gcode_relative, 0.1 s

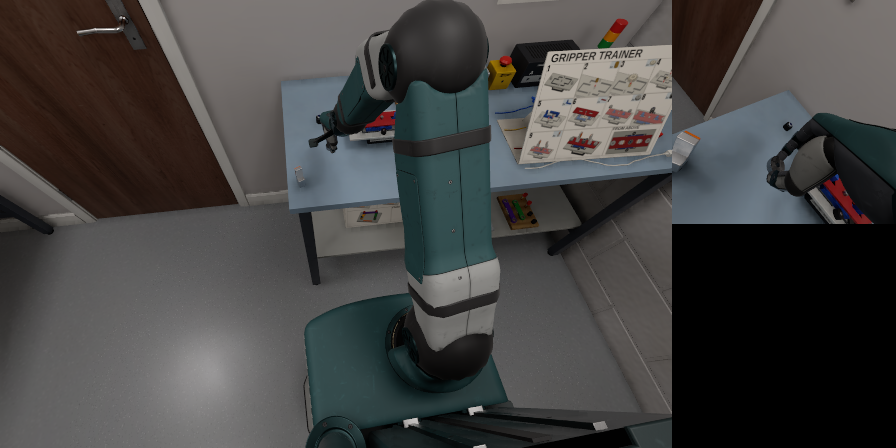R 628 81 90, 5 -2 -100, 99 15 4, 9, tips 15 29 124, 16 62 126, 6 44 66. Base. Camera 5 163 751, 48 -8 -87, -15 -99 0

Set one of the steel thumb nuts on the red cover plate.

G91 G1 X17.2 Y-15.3 Z6.0 A0.0 B0.0 C-1.9 S0.0
